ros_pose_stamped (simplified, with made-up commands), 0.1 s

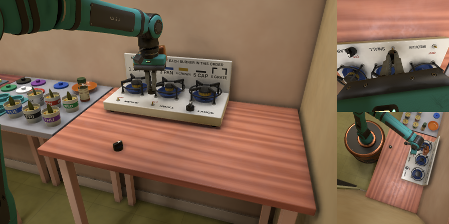R 712 73 128, 0 0 -100, -51 86 0, 9. Camera 45 -569 522, 67 56 -48, 63 -77 -2
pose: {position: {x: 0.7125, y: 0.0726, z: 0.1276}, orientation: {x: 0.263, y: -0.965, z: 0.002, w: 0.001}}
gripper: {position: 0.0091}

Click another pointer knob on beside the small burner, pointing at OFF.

pose: {position: {x: 0.7125, y: 0.0723, z: 0.1250}, orientation: {x: 0.263, y: -0.965, z: 0.002, w: 0.001}}
gripper: {position: 0.0001}
